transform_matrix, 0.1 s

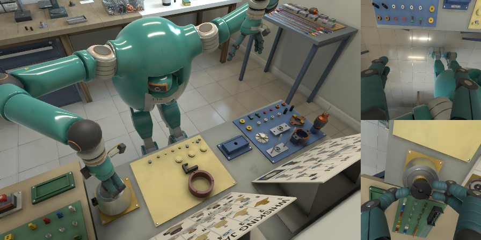R 486 -346 110, -1 -1 -100, 93 37 -1, 40, tips 0 -29 130, 12 28 131, -12 28 131. L 259 314 274, 0 0 -100, 0 -100 0, 126, tips 0 75 145, 12 -74 147, -12 -74 147. Base. Camera 849 -295 709, -61 32 -72, 46 89 1
right matrix: -0.369 0.929 -0.005 0.486 0.929 0.369 -0.007 -0.346 -0.005 -0.008 -1.000 0.110; gripper: 0.040; thumb: 0.000 -0.029 0.130; index: 0.012 0.028 0.131; middle: -0.012 0.028 0.131
left matrix: 1.000 0.001 -0.004 0.259 0.001 -1.000 0.001 0.314 -0.004 -0.001 -1.000 0.274; gripper: 0.126; thumb: 0.000 0.075 0.145; index: 0.012 -0.074 0.147; middle: -0.012 -0.074 0.147
base: 0.000 0.000 0.000

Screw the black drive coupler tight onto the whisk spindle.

right matrix: -0.433 0.901 -0.005 0.486 0.901 0.433 -0.008 -0.346 -0.005 -0.008 -1.000 0.110; gripper: 0.031; thumb: 0.000 -0.025 0.130; index: 0.012 0.024 0.131; middle: -0.012 0.024 0.131
